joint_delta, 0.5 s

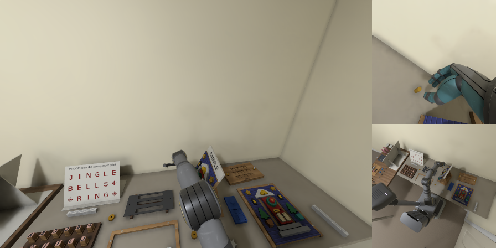R joints -29 38 -26 79 -2 32 29, 633 76 62, 0 0 -100, 96 -27 0, 21, tips 13 22 104, 20 56 105, 6 56 105. Torso joints 414. Base. Camera 31 144 643, 91 -15 -39, -17 -99 0

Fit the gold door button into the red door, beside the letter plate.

R498537504498503468512501t500500500i500500500m500500500 B500500500
